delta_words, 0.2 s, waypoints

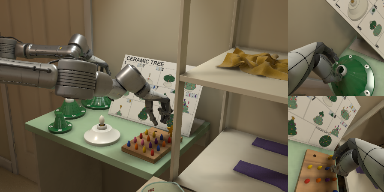R 74 557 1171, 15 98 -10, 87 -9 49, 19, tips 16 33 134, 26 68 135, 7 68 135, -11 44 72. L -209 541 1584, 0 100 0, -82 0 -57, 43, tips 14 -21 134, 26 -80 136, 6 -81 135, -11 -44 71. Base. Camera 655, 1 36 93, 100 -2 0

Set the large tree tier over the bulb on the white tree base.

R open 1t500500500i500500500m500500500r500500500 L left 1 down 16 close 1t500500500i500500500m500499500r500500500 B500500500
